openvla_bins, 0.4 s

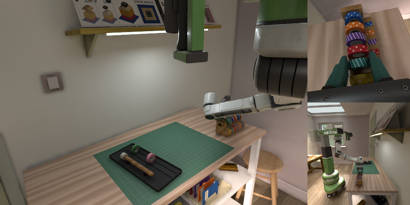R 434 109 1150, 58 52 63, 61 24 -76, 45. Base. Camera 582, -5 -94 -33

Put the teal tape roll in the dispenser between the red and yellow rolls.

128 128 128 126 128 128 163 128 128 128
